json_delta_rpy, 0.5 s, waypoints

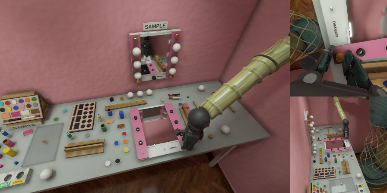R 437 -217 853, -1 0 -100, 74 -67 0, 36. Camera 255 126 1541, 62 -32 -72, -46 -89 0

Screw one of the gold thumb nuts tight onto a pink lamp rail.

{"arm": {"position": {"x": 0.6, "y": -0.6, "z": 0.2}, "rotation": {"roll": 0.2, "pitch": -0.1, "yaw": 43.4}}}
